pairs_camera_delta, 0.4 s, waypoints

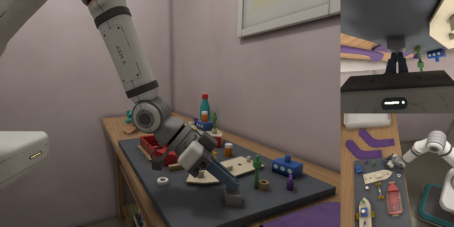R 130 145 458, 76 64 -7, 23 -18 96, 5. Camera 290, -2 -99 -17

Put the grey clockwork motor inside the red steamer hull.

position x=-10 y=-32 z=+15 rotation rx=+0.0 ry=-2.0 rz=-0.2 grip=-5
